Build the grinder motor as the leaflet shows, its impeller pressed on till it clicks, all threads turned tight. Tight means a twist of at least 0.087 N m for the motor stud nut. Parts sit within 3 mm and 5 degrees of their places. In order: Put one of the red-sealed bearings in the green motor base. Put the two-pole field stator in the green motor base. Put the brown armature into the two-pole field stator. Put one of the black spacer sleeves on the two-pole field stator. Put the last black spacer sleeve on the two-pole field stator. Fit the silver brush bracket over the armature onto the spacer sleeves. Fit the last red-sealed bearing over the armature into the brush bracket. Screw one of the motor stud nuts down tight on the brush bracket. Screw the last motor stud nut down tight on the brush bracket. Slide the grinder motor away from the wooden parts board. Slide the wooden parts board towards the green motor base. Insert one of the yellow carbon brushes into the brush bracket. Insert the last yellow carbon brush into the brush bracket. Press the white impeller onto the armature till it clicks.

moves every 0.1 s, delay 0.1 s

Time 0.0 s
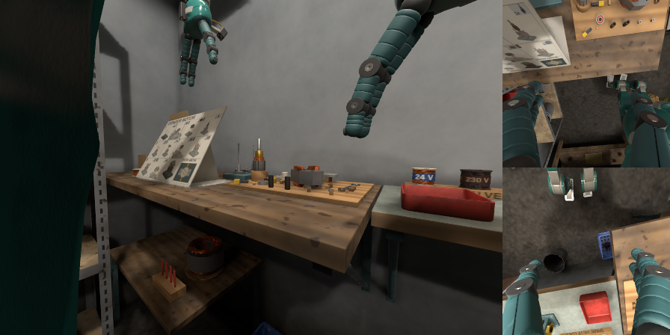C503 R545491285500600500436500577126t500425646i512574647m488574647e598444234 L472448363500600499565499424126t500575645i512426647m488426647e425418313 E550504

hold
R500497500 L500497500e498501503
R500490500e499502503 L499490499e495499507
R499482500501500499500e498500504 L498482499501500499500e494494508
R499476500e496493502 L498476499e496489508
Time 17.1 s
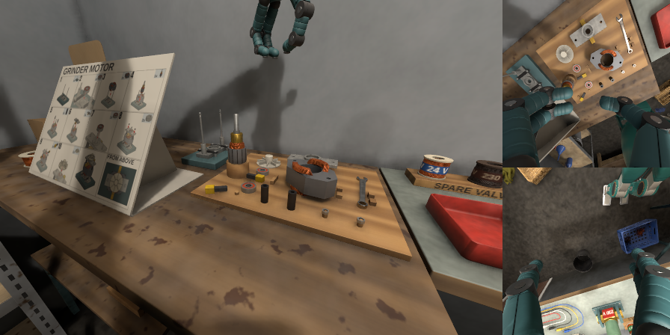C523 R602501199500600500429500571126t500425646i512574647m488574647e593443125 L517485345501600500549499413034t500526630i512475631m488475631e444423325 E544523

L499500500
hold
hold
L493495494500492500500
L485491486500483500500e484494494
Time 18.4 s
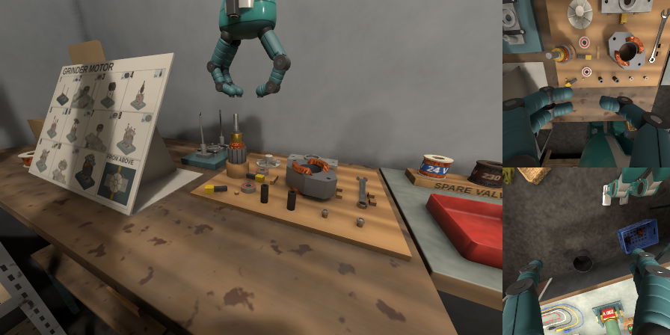C523 R602501199500600500429500571126t500425646i512574647m488574647e593443125 L503508332500600500587500451034t500526630i512475631m488475631e431429326 E544523

L500549500500500500500
L501545501
L500540501e510520510
L500534500
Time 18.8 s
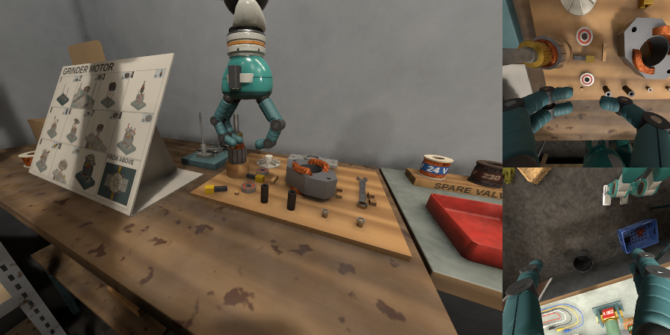C523 R602501199500600500429500571126t500425646i512574647m488574647e593443125 L503531332500600500587500450034t500526630i512475631m488475631e437436331 E544523

L500526500
L500519500
L500511500
hold
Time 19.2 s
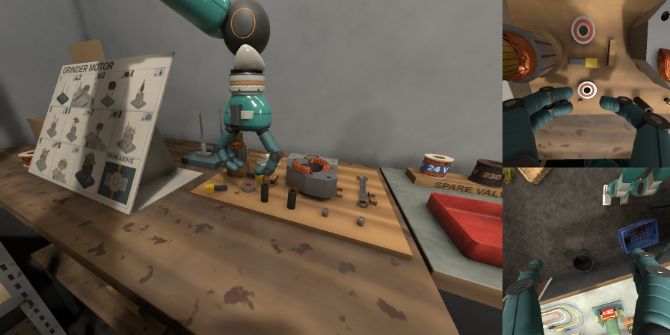C523 R602500199500600500429500571126t500425646i512574647m488574647e593442125 L502539332500600500587500450034t500526630i512475631m488475631e440440333 E544523

L500500500
L500500500
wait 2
L500507500
L500514499
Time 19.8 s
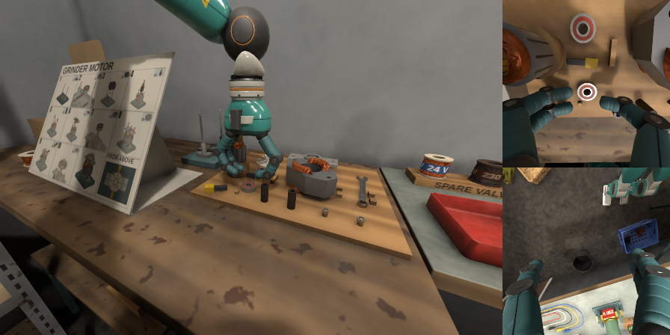C523 R602500199500600500429500571126t500425646i512574647m488574647e593442125 L503540332500600500587500450034t500526630i512475631m488475631e440440333 E544523

L500514499
L501510500
L500506500
hold
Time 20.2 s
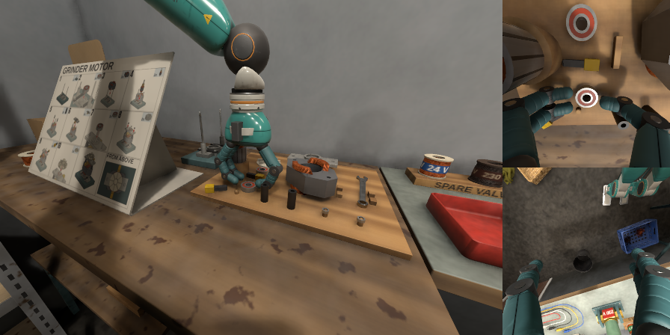C523 R602500199500600500429500571126t500425646i512574647m488574647e593442125 L503545332500600500587500450034t500526630i512475631m488475631e442442334 E544523

hold
Lt500496500i500504500m500504500
Lt500489500i500511500m500511500
Lt500498499i500502499m500502499
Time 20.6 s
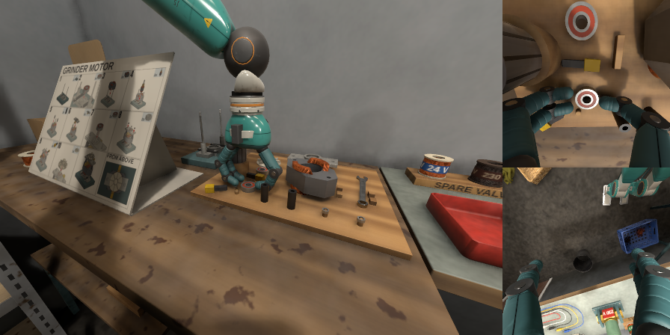C523 R602500199500600500429500571126t500425646i512574647m488574647e593443125 L503545332500600500587500450027t500522630i512478631m488478631e442442334 E544523

Lt500499500i500502500m500502500
Lt500502499i500501499m500501499
Lt500499499i500503499m500503499
Lt500496498i500505499m500505499
Lt500495500i500505500m500505500
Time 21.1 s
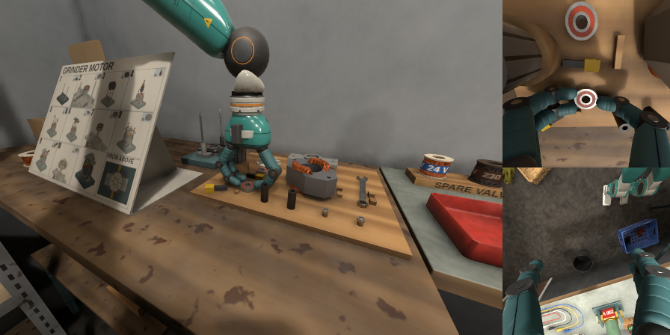C523 R602500199500600500429500571126t500425646i512574647m488574647e593443125 L503545332500600500587500450023t500522629i512481630m488481630e442442334 E544523

Lt500499500i500501500m500501500
Lt500497499i500502499m500502499
Lt500495497i500503498m500503498
hold
Lt500494497i500505498m500505498
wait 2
L500488500
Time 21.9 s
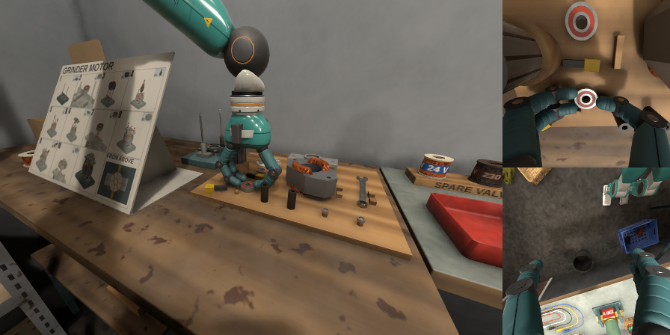C523 R602500199500600500429500571126t500425646i512574647m488574647e593443125 L503545332500600500587500450023t500521630i512481631m488481631e442442334 E544523

L500473500
L500460500e485482491
L499453500
L500448500
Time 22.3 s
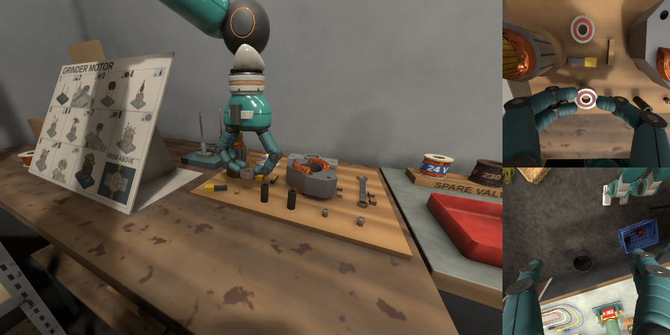C523 R602501199500600500429500571126t500425646i512574647m488574647e593443125 L503533332501600500587500450023t500521630i512481631m488481631e436437330 E544523

L499448501
L495449509500503500500
L490454518500506500500
L484469531500509501500
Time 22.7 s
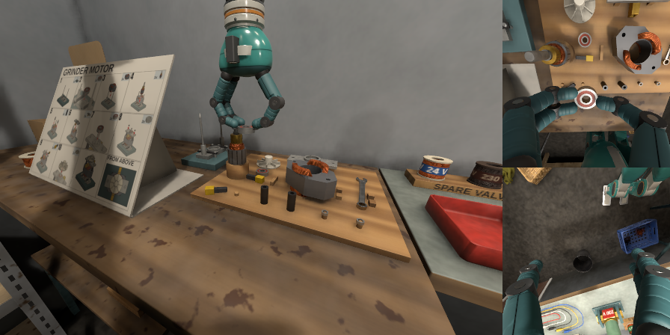C523 R602501199500600500429500571126t500425646i512574647m488574647e593443125 L501510335501600500585500448023t500521630i512481631m488481631e427433327 E544523

L479484542500512501500
L476494547500513500500e489506498
L475498548500514500500e492505499
L475500548500515500500e496506501
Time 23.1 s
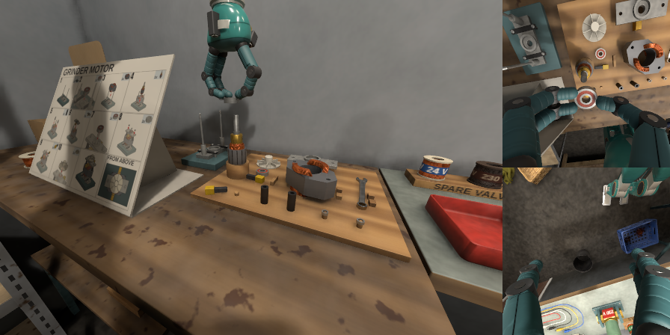C523 R602501199500600500429500571126t500425646i512574647m488574647e593443125 L492503353500600500575499434023t500521630i512481631m488481631e422435326 E544523

L475500548501514500500e500506503
L475502548501514500500e504505504
L476505547501514500500e509506507
L479517542501513500500e511508508
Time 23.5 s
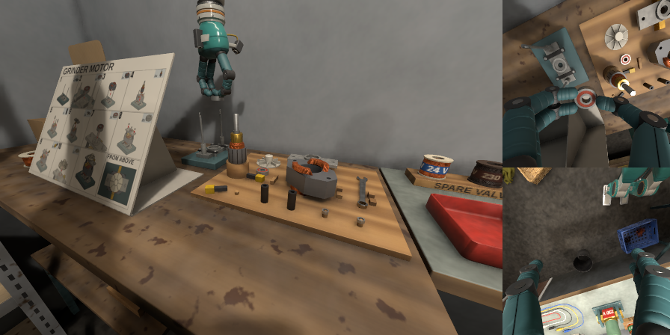C523 R602501199500600500429500571126t500425646i512574647m488574647e593443125 L481503375501600499559499419023t500521630i512481631m488481631e424438328 E544523

L483531534500511500500e513510509
L489540521501506500500
L496546510501503500500
L499543503
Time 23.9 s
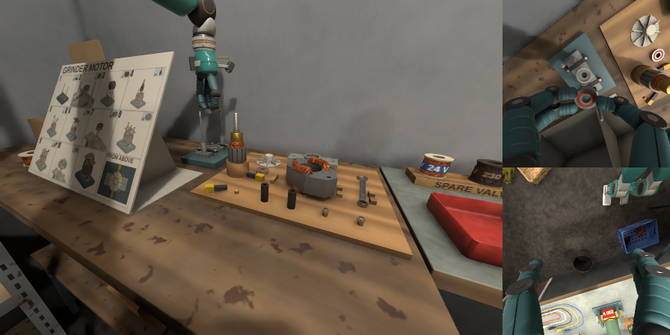C523 R602500199500600500429500571126t500425646i512574647m488574647e593442125 L474517387501600499548499412023t500521630i512481631m488481631e428443331 E544523

L500537500
L501529499
L501522500
L500512500
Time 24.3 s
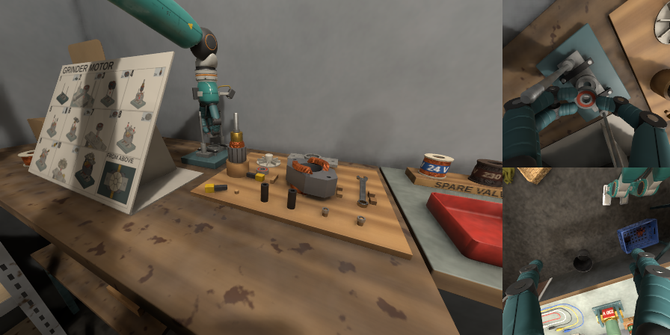C523 R602500199500600500429500571126t500425646i512574647m488574647e593442125 L475534388501600499547499412023t500521630i512481631m488481631e431447333 E544523

hold
hold
hold
hold
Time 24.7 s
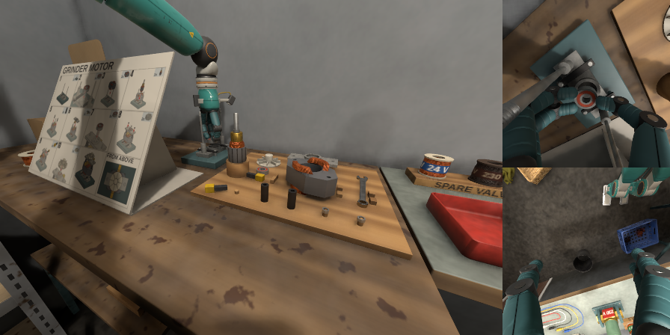C523 R602500199500600500429500571126t500425646i512574647m488574647e593442125 L474534387501600500547499412023t500521630i512481631m488481631e431448333 E544523

L501500500
L502501499
L502502499
L501504499
L500506500
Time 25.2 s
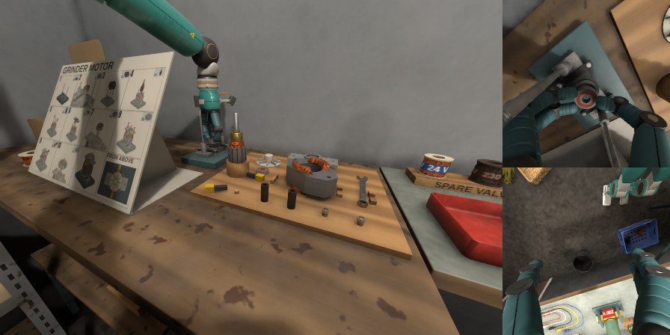C523 R602500199500600500429500571126t500425646i512574647m488574647e593442125 L475535387501600500547499412023t500521630i512481631m488481631e431448334 E544523

L500506500
L500505500
L500504500
L500504500
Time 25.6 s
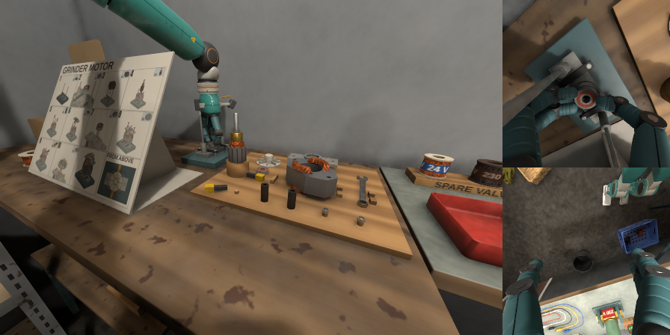C523 R602500199500600500429500571126t500425646i512574647m488574647e593442125 L475538387501600500547499412023t500521630i512481631m488481631e431449334 E544523

L500503500
L500500500
hold
hold
hold
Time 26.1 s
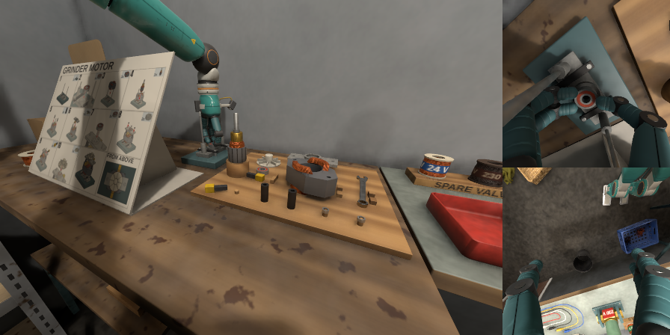C523 R602500199500600500429500571126t500425646i512574647m488574647e593442125 L475538387501600500547499412023t500521630i512481631m488481631e431449334 E544523

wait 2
L500501500
L500503500t500490495i500508496m500508496
L500504500t500485492i500512494m500512494
L500506500t500484491i500514493m500514493
L500507500
L500508500500500501500
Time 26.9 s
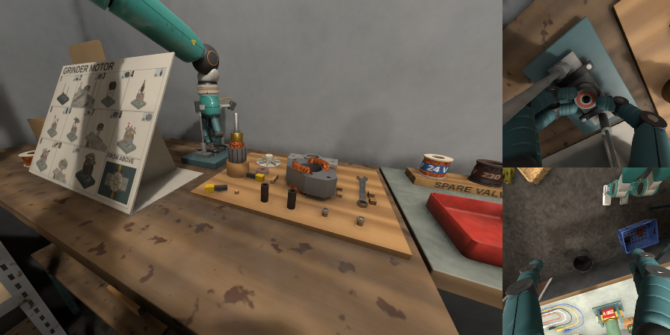C523 R602500199500600500429500571126t500425646i512574647m488574647e593443126 L475539387501600500547499412023t500521629i512481630m488481630e432450334 E544523

L500509500
L500510500
hold
L500508500
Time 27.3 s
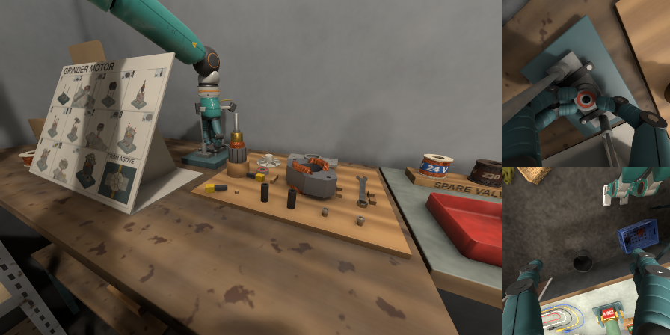C523 R602500199500600500429500571126t500425646i512574647m488574647e593443126 L475540388501600500548500412023t500521629i512481630m488481630e432450335 E544523

hold
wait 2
L500506500t500491496i500507497m500507497
L500504500t500499500i500501500m500501500
L500502500t500502500i500499500m500499500
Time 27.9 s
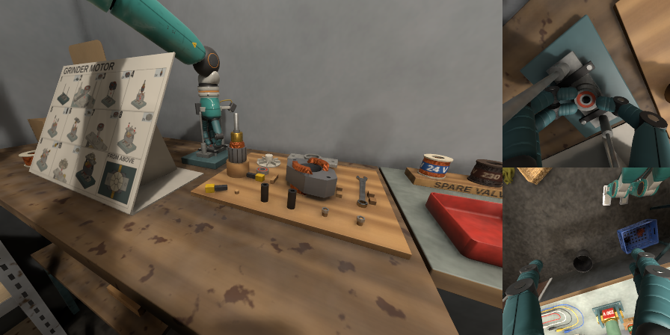C523 R602500199500600500429500571126t500425646i512574647m488574647e593443126 L475540387500600500548500412023t500521629i512481630m488481630e432450335 E544523

L500500500t500503500i500497500m500497500
L500498500t500503500
L500496500
L500492500i500498500m500498500
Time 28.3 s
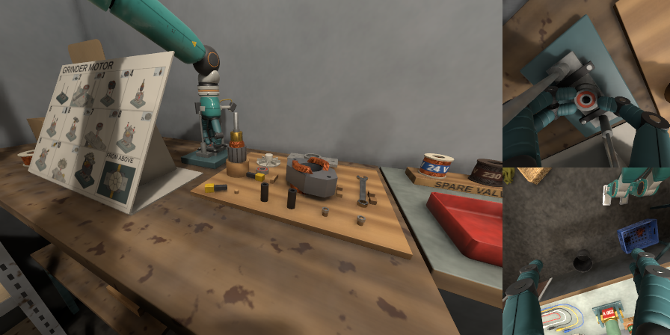C523 R602500199500600500429500571126t500425646i512574647m488574647e593442125 L475539387500600500547500412028t500524629i512479630m488479630e432449334 E544523

L500488500
L500487500
L500488499
L500492500
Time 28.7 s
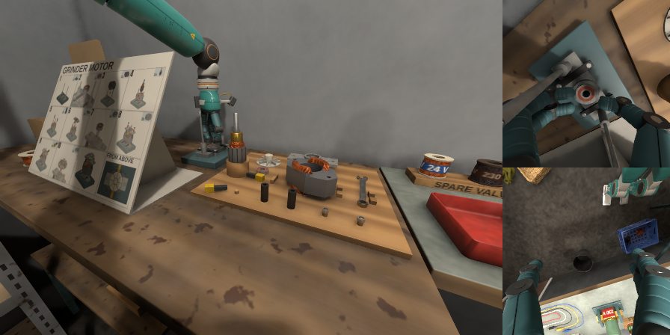C523 R602500199500600500429500571126t500425646i512574647m488574647e593442125 L475534387500600500547500412030t500525629i512477630m488477630e430447333 E544523

L500498500
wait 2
Lt500500501i500500501m500500501
Lt500505507i500494506m500494506
Lt500521516i500479515m500478515
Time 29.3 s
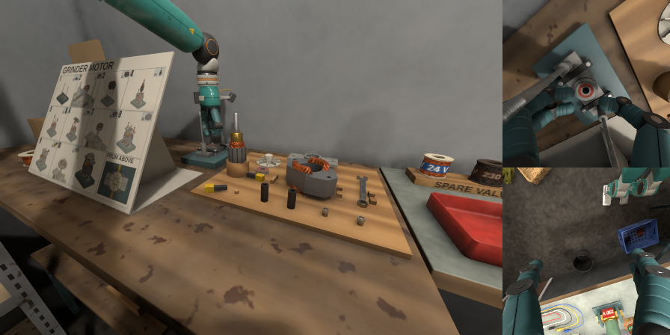C523 R602500199500600500429500571126t500425646i512574647m488574647e593442125 L475533387500600500547500412031t500525630i512477631m488477631e430447333 E544523

Lt500537517i500461516m500461516
Lt500539510i500457509m500457509
Lt500527502i500470502
Lt500517498i500485499m500485499
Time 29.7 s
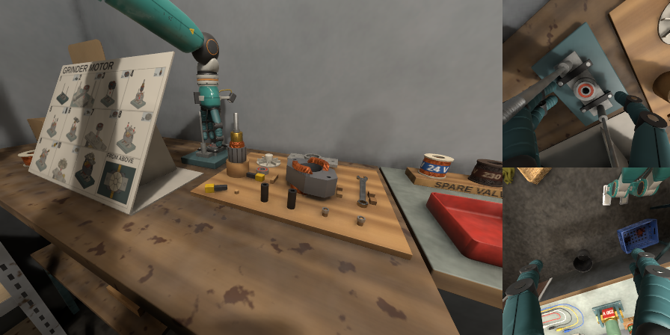C523 R602500199500600500429500571126t500425646i512574647m488574647e593442125 L475533387500600500547500412118t500567647i512431647m488431647e430447333 E544523

Li500495499m500495499
hold
L500498500t500496500i500504500m500504500
L500487500t500488500i500512500m500512500
